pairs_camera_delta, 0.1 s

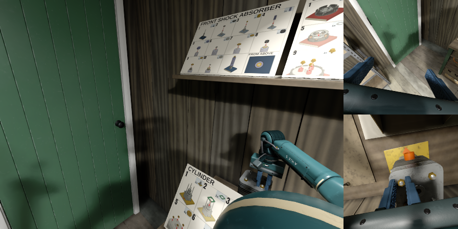R 375 289 631, 0 96 29, -74 -20 64, 20. L -468 199 13, -20 26 95, 91 41 7, 110. Base. Head -50 17. Camera 693, 0 -96 -29

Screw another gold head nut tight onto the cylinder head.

R: position x=+0 y=+0 z=+0 rotation rx=+0.0 ry=-2.0 rz=-0.5 | L: position x=+0 y=+0 z=+0
